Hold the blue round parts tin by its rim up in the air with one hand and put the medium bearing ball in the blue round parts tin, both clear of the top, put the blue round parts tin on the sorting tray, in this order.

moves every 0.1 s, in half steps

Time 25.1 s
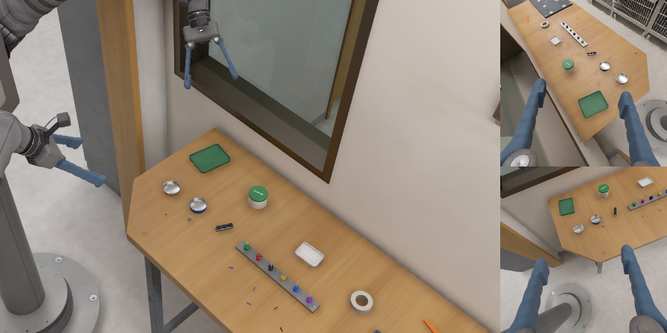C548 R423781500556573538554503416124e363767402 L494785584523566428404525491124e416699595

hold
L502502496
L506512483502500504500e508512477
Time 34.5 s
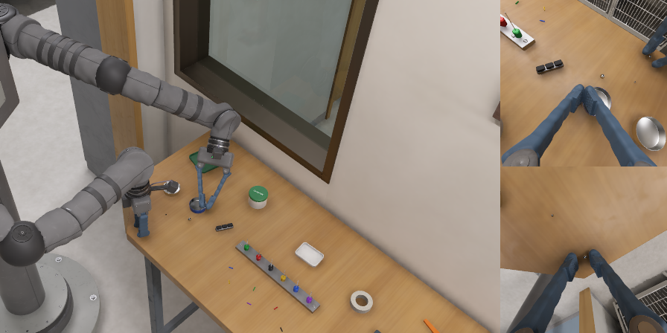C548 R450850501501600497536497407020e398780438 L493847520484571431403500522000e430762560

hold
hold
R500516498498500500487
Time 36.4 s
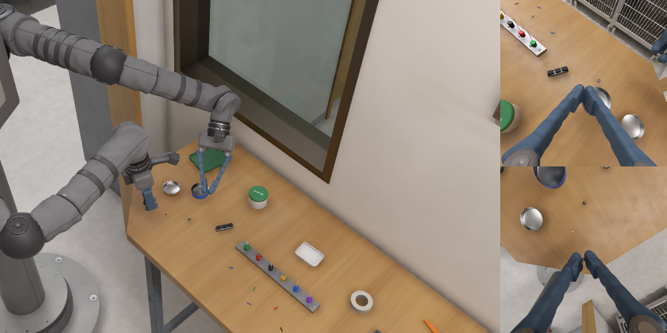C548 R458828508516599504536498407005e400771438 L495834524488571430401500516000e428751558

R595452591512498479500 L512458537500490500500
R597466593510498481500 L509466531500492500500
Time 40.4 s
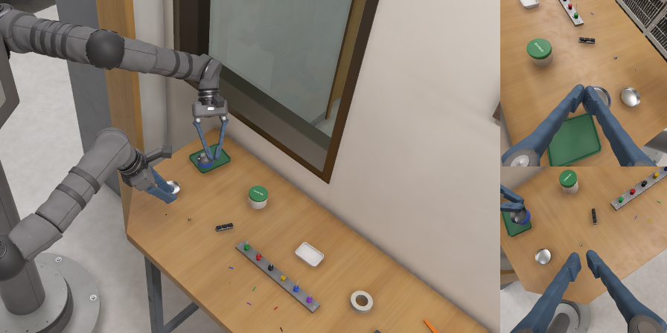C548 R471815504549586517534500406011e391776426 L498830552513573433402499481000e427741559

R480494458503502494500 L504526582506452503500
L503528572508452503500
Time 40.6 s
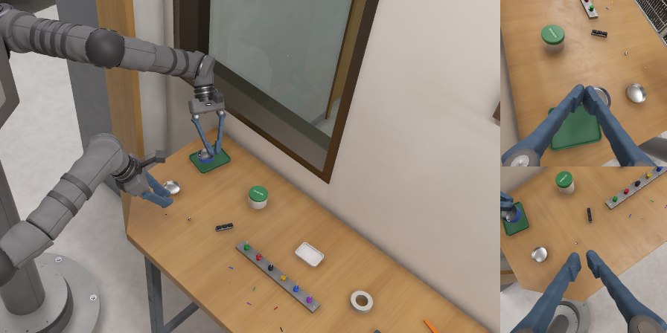C548 R468814499551584518533500406011e387777422 L498832560522574437406498465000e427740559

L504530562508452501500
L504532558506452501500
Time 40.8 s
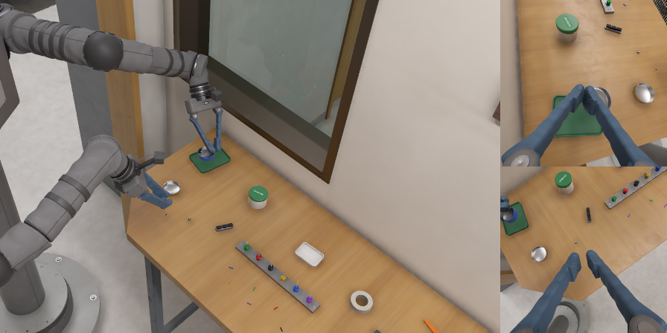C548 R468814499551584518533500406011e386777421 L499834564528575441410498456000e426741557

L503534552506454501500
L502534544506458501500
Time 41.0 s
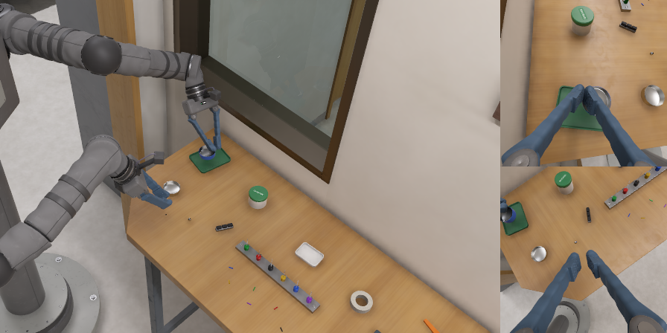C548 R468814498551584518533500406011e386777421 L499837569537577447419499442000e425742555

L501532534504466502500e490514479
L500526524504474502500e493508487
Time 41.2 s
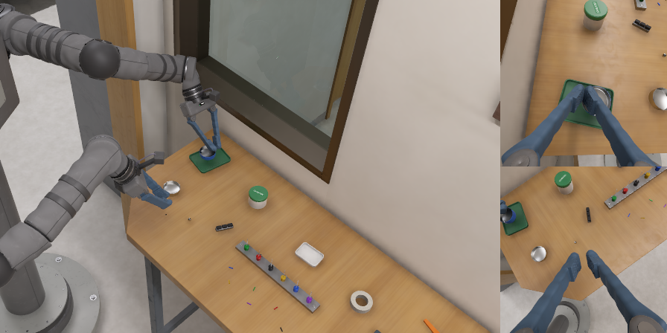C548 R468814498551584518533500406011e386777421 L499840572541577452425499434000e424744553

L499518514502482500500e495502492
hold
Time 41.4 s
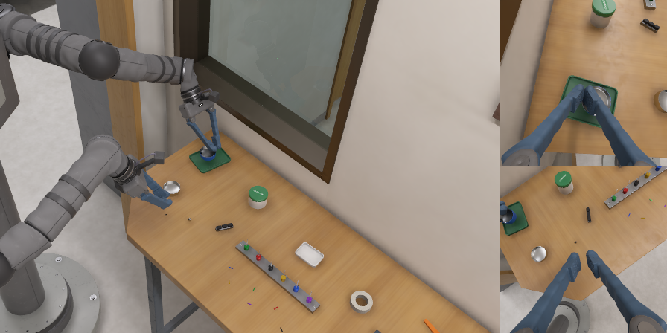C548 R468814499551584518533500406011e386777421 L499841573543578454428500431000e424744552

hold
hold
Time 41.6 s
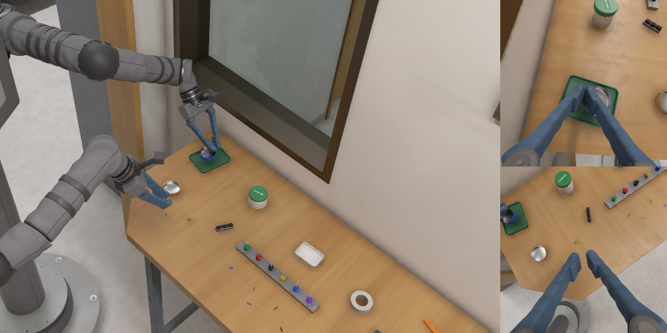C548 R468814498551584518533500406011e386777421 L499842573544578455428500430000e423744552

L500500500
hold
L502504500
L504512500
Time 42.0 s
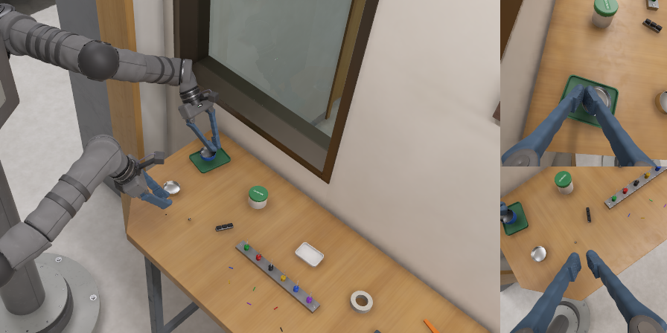C548 R468814498551584518533500406011e386777421 L499842573544578455429500430000e423744552

L506520501
L506522501
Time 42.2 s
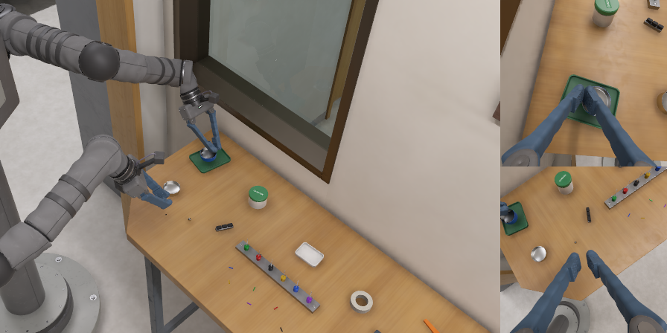C548 R468814498551584518533500406011e386777421 L500843573544578455428500430000e424745552

L504522500
L502520500
